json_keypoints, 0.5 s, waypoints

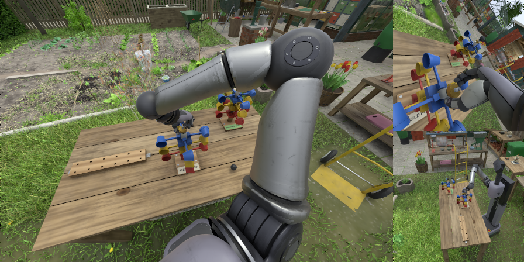R 425 -182 259, 0 0 -100, 19 -98 0, 37, tips 13 15 104, 20 64 105, 6 64 105, -8 34 55. Base. Head -33 50. Camera 116 -43 645, 54 -35 -77, -54 -84 0
{"arm": {"points": [425.5, -182.0, 379.5, 419.8, -153.8, 259.6, 430.7, -209.2, 259.3], "thumb": [13.1, 14.7, 104.3], "index": [19.8, 63.8, 105.0], "middle": [5.5, 63.9, 105.0], "ring": [-8.2, 33.6, 55.3]}, "base": [0.0, 0.0, 0.000], "head": [-0.576, 0.871]}

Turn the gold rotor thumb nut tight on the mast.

{"arm": {"points": [423.9, -180.2, 379.9, 394.9, -178.4, 260.1, 451.2, -182.1, 259.7], "thumb": [12.9, 14.8, 104.3], "index": [19.7, 63.7, 105.0], "middle": [5.6, 64.3, 104.9], "ring": [-8.2, 34.0, 54.6]}, "head": [-0.573, 0.871]}
